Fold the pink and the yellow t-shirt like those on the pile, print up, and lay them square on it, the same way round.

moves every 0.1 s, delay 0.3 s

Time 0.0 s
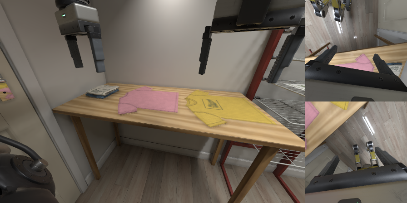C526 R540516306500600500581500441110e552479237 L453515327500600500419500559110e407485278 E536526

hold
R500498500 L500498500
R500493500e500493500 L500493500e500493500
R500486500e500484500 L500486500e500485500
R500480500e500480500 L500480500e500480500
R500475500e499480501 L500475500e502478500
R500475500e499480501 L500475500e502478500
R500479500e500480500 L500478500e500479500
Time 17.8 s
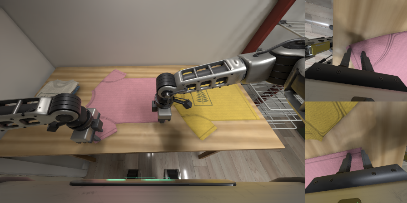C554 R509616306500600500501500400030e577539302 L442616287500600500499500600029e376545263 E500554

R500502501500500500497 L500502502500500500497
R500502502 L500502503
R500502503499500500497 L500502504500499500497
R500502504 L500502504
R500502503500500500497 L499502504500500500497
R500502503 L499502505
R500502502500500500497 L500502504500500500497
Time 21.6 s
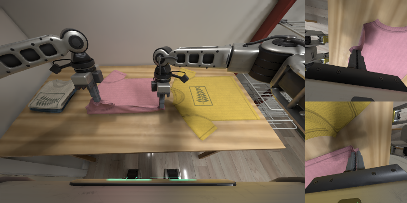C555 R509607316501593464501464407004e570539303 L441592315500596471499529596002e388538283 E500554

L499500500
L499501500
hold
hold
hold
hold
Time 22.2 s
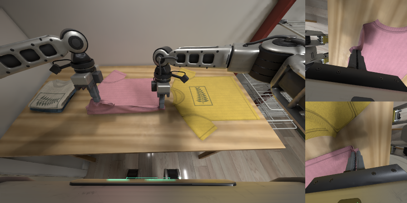C555 R509607317501594465501465406004e570539304 L441593315500596471499529596002e388538283 E500554

R500500504496500500500 L500501513497500500500
R500500508493500500500 L499502526494500500500
R500502510492500500500 L500505531493500500500
R500503509492500500500 L500508529494500500500
R499503508492500500500 L499512527495500500500
R500504508492500500500 L499515525494500500500
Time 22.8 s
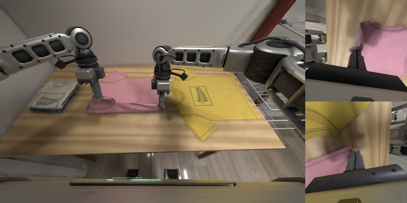C555 R509607319501591458501458409004e568540304 L441593323500594466499534594002e391539286 E500554

R500506507492499500500 L500517523494500500500
R500507506493499500500 L500519520495500500500
R500506505496500500500 L499521516497500500500
R500507504 L499523513
R500508502 L500524509
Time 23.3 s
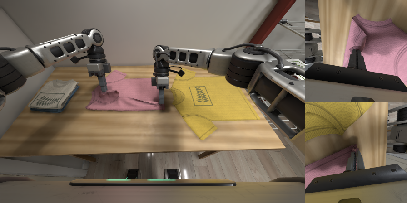C555 R509610323501583445502445417004e559544304 L441601336501589454499546589002e406542297 E500554

R500507502 L500523506
R500504501 L499514503
hold
hold
L500501500
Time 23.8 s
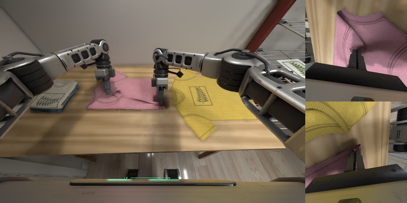C555 R509613325500582443501443418004e553547304 L441612342501588453499547588002e418548301 E500554

R500501500499500500530 L500501500500500500532
R500500500 L500500500
R500499500500500500500 L500499500
R501503503503500499500 L500501502502500500500
R501502506505500500500 L500499505504500500500
R501500508507501500500 L499498508507500500500
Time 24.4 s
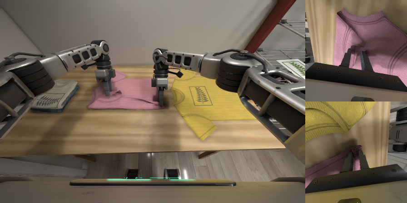C554 R508612325500581442502442419032e553547304 L441613342501588453499547588034e419548301 E500554

R500499510508501500500 L500497510508500500500e491492499
R500497511508500500500 L500496511508500500500
R500496511508500500500 L500496511508500500500
R500497508506500500500 L500497508506500500500
R500499504
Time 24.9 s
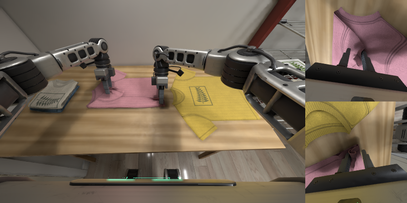C555 R509612328500587450501450413034e556544304 L441612345501592461499539592034e415546300 E500554

hold
hold
hold
hold
hold
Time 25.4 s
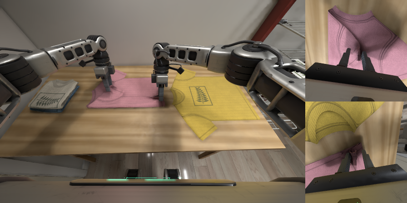C555 R509611331501591458501458409034e557542305 L441611348501595469499531595034e413545300 E500554

R500501499
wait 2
R500499501501500500500 L500500501501500500500
R500497507505500500500 L500497506505500500500
R500495513509500500500 L499494511509500500500
R500494515511500500500 L499492513511500501500
R499494515512500501500e507487502 L500492513511500501500
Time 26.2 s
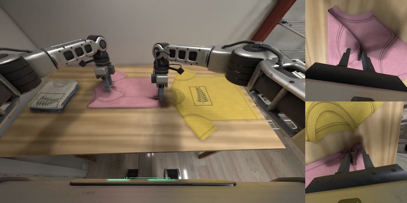C555 R509611331501591458501458409034e557542305 L441611348501595470499530595034e413545300 E500554

R499492515512500501500 L500490511509500500500
R500489515511500500500 L499489509507500500500
R500488515511500500500 L499489508506500500500
R500488515512500500500 L500490508506500500500
R500487516512500500500 L500489508506500500500
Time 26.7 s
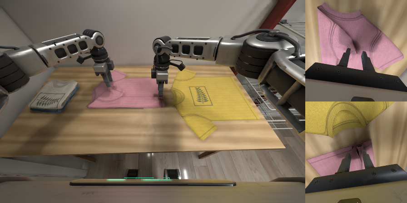C555 R508607339500598479501479402034e561537305 L441606355500599489499511599034e408542298 E500554

R499488514510500501500 L500489508506500500500
R499493509506500501500 L500494505
R500498503502500500500
L500500500500500500500
L500500500
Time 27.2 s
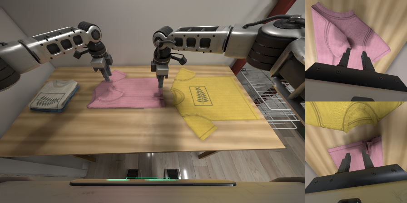C555 R508601347500600499501499400034e565531305 L441600359500600500499500600034e405540297 E500554

hold
B509500500
B524500501
B537500501
B541500500
B534500500
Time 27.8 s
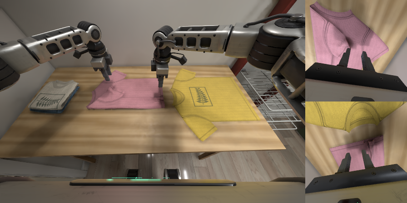C554 R508600348500600500501500400034e565530305 L441600360500600500499500600034e405540296 E500554

B518500500
hold
hold
hold
hold
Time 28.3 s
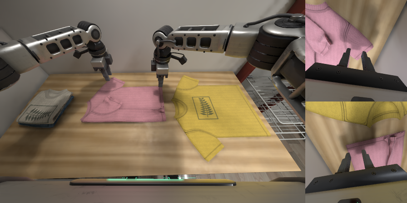C555 R508601347500600499501499400034e565530305 L441601359500600499499501600034e405539296 E500554

hold
hold
R500508505500500500496 L500508508500500500496
R501517509 L501517517
R501521511 L501521521
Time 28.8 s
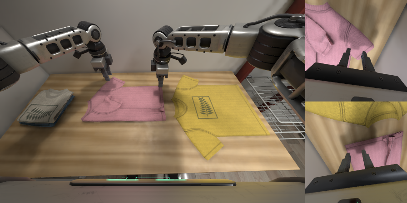C555 R508600348500600500501500400034e565530305 L441600359500600500499500600034e405539297 E500554

R501518510 L501518520
R501511506501500500500 L501510512
L500503504
hold
hold
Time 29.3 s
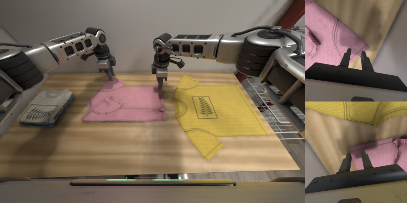C555 R509609352500600500501500400030e561535305 L441609368500600499499501600030e415543301 E500554

hold
hold
hold
R499499501
hold
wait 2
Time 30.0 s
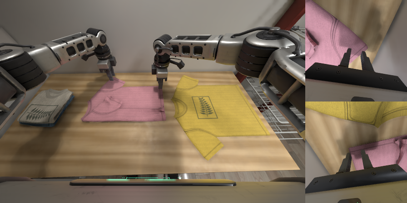C555 R509609353500600500501500400030e561536306 L441609368500600500499500600030e417543301 E500554

R499511500500500500496 L500510501
R498520500 L499520502
R498519500 L499519501
R499511500 L500511500
R500505499 L500504500
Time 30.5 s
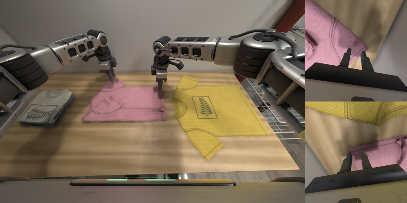C554 R508612353500600500501500400026e560537306 L441612369500600500499500600030e417544302 E500554

hold
hold
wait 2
R500501499500500500497 L500501499500500500497
R500501498 L500501498500500500496
R500501497 L500501497500500500497
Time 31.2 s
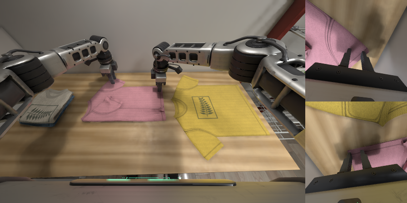C555 R508616353500600500501500400026e558540305 L441616369500600500499500600030e419547302 E500554

R500501497500500500497 L500501496
R500501497 L500501496500500500497
R500501498500500500497 L500501497
L500501499500500500497
R501501500500500500497
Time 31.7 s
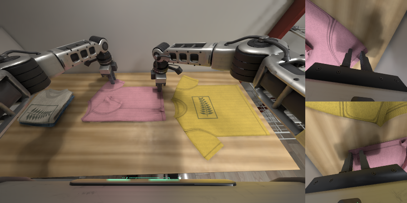C555 R508616352500600500501500400020e559539305 L441616367500600500499500600021e417547301 E500554

L499501500500500500497
R501501500500500500497
L500501500499500500497
R500501501500500500497
L500501500500500500497
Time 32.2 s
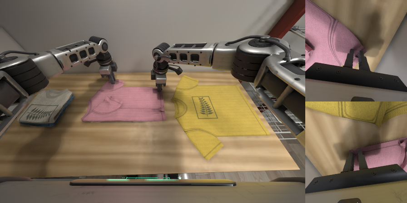C555 R508616351500600500501500400011e560539305 L441616367500600500499500600016e416547300 E500554

R500501500500500500497
L500501500500500500497
hold
L500501500500500500497
hold
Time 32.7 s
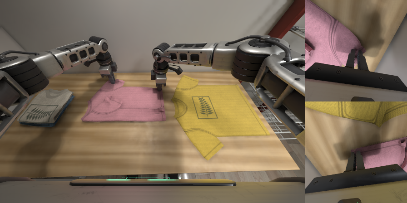C555 R508616351500600500502500400004e560539305 L441616367500600500499500600005e416547300 E500554

R500501500500500500508
R500501500500500500506
R500498500502500500506 L500492499502500500500
R500493500506500500500 L500480497506500500506
R500490498508500500500 L500473494509500500500
R500490496509500500500 L500473491509500500506e472486489
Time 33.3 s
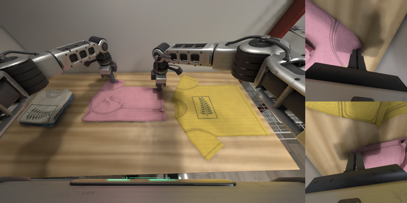C555 R508616351500600501501501400004e560539305 L441616367500600500499500600002e416547300 E500554

R500491496509500500500 L501475488508500500500
R500492495508500500500 L501477484508500500500
R500492494508500500500 L501479481508500500500
R501493492509500500500 L500482478508500500500
R501494491509500500500 L501484476508500500500
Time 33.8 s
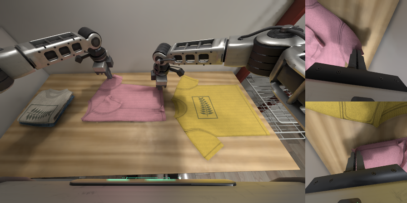C555 R508611349500599516501516401005e566534305 L441602362500599516499484599002e402541294 E500554

R500496491508500500500 L501487474509500500500
R500497491508500500500 L501490472508500500500
R500497491509500500500e505492500 L501494471508500500500
R500498490509500500500 L501497471508500500500
R500499490508500500500 L501500471508500500500
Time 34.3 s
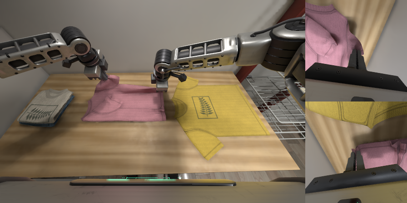C555 R508608345500595532502532405004e571530304 L441593349499594533499467594002e389538284 E500554

R501501490508500500500 L501504472508500500500
R500502491509500500500 L501506473508500500500
R500503491509500500500 L500510474508500500500
R500503492508500501500 L500513475509500500500
R500504493508500500500 L500515478509500501500
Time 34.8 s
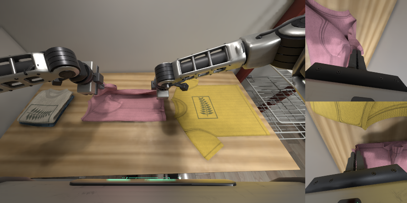C555 R508607340500589546502546411004e573528304 L441592334499589546499454589002e380538272 E500554

R501505493509500500500 L500517481508500501500e496506489
R500506494506500500500 L501518485506500500500
R499506496 L501519487
R500507497501500500500 L500522491
R501507498 L500523495
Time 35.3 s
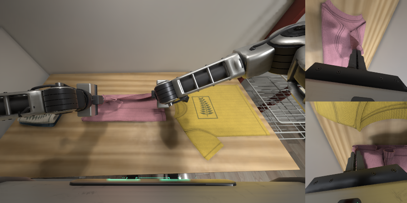C555 R508609335499579561501561421004e573532304 L441601321499579561499439579002e376542264 E500554

R500505499 L500516497
hold
L500501500
hold
hold
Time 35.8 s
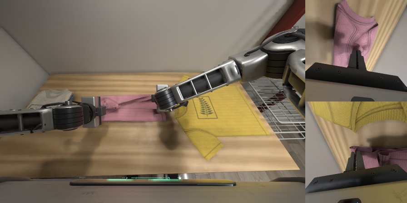C555 R508613334499578562501562422004e572535304 L441610317499579562499438579002e376546262 E500554

hold
R500499500500500500518 L500499500500500500520
R501498499499500500500 L500499499499500500500
R501498496496500500500 L500499496496500500500
R500499494492500500500 L500499493492500500500
R500499491488500500500 L500498490488500500500
R500499489485500499500 L500499487486500500500
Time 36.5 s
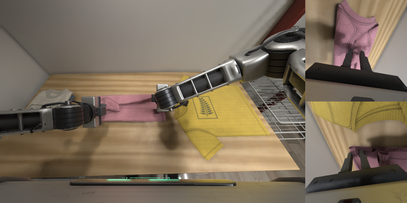C555 R508612333499579561501561421022e572535304 L441610317499580560499440580022e376546262 E500554

R500499488484500499500 L500499486485500499500
R500499488484500500500e502491500 L500499486484500499500
R500497489485500500500 L500497486484500500500
R501495489486500500500 L500495487486500500500
R500493489486500500500 L500494488486500500500
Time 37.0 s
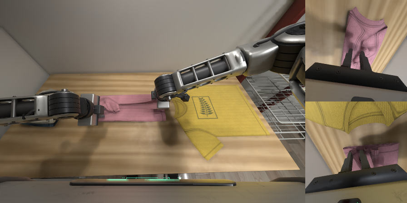C555 R508612328500592539501539408022e574531303 L441610310500592539498461592022e376543263 E500554

R500492491487500500500 L501494488486500500500
R500487493489500500500 L501489491488500499500e503492507
R500481495490500499500 L500484494490500499500
R500479497490500499500 L500482495491500500500
R500480498491500500500 L500484496492500500500
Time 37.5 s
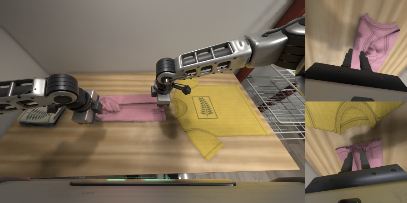C555 R508608322499599514501514401022e575528303 L442606303500599513499487599022e377541266 E500554

R500488498495500500500 L500490498495500500500
R500496499 L500496499498500500500
hold
L500501500
hold
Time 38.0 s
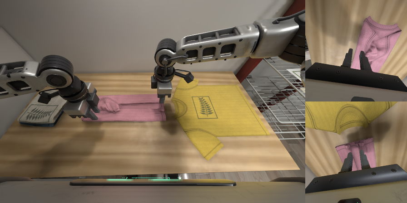C555 R508599321500600500502500400022e575525303 L441599301500600500499500600022e377537269 E500554

hold
R500501500 L500501500
R501502500
hold
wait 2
L501501513497500500497
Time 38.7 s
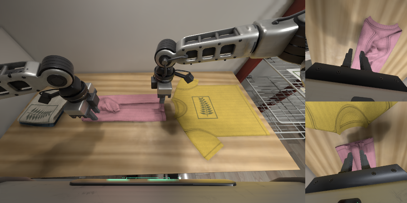C555 R509599321500600500501500400022e575525303 L442599301500600500499500600022e377537269 E500554

L502502526494500500500
L503502531492500500497
L504502531492500500500
L504501530493500500497
L503502530493500500500
L501506526491500500497
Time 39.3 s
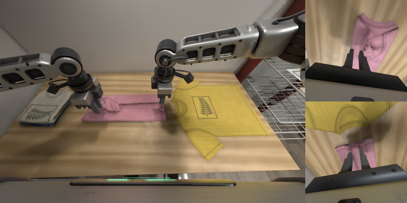C555 R509599321500600500501500400022e576525303 L442600310500600492499508600016e382538275 E500554

L500510521490500500500
L499512519489500500497
L499513518490500500500e523504518
L500518510494500500497
L500521502
